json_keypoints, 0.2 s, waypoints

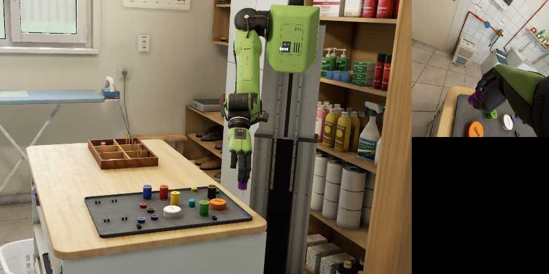R 633 -76 124, 3 1 -100, 98 21 3, 20, tips 15 28 124, 24 63 125, 7 61 125, -10 43 56. Base. Camera 2012 110 574, -95 -21 -24, -22 97 5
{"arm": {"points": [629.3, -77.1, 243.9, 613.8, -79.9, 123.3, 652.5, -71.8, 124.6], "thumb": [15.4, 27.6, 124.3], "index": [23.8, 63.4, 125.2], "middle": [6.7, 61.0, 125.2], "ring": [-10.0, 42.7, 55.8]}, "base": [0.0, 0.0, 0.000]}

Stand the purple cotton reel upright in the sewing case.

{"arm": {"points": [629.3, -77.2, 243.8, 620.8, -78.6, 123.4, 645.3, -73.5, 124.2], "thumb": [15.9, 38.2, 121.5], "index": [22.9, 57.9, 123.6], "middle": [6.4, 55.5, 122.8]}, "base": [0.0, 0.0, -0.040]}
